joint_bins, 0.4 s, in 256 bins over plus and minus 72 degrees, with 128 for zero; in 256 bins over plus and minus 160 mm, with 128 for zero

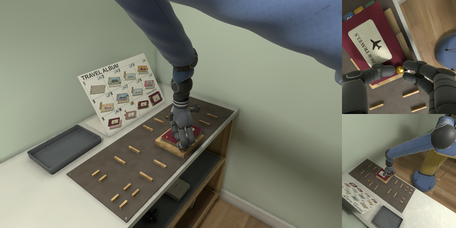R joints 108 11 127 109 46 4 23, 528 -683 44, 0 -1 -100, -65 76 -1, 18, tips 0 -21 158, 15 20 160, -15 19 161. Torso joints 746. Base. Camera 358 16 633, 24 -81 -53, -96 -29 0

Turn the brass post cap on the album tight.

121 123 120 127 140 125 55 30 128 128 128 128 128 128 128 128 128 127 128 128 128
